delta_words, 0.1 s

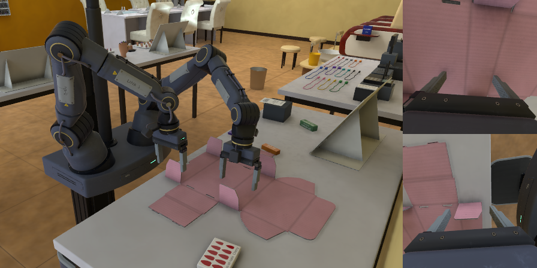R -82 563 971, 6 100 0, -79 5 61, 92. L 136 592 924, -3 99 -11, 79 -4 -61, 110. Base. Camera 1409, 1 42 91, 100 -3 0

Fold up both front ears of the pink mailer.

R right 1 down 1 L down 2 tipaway 0 B500500500
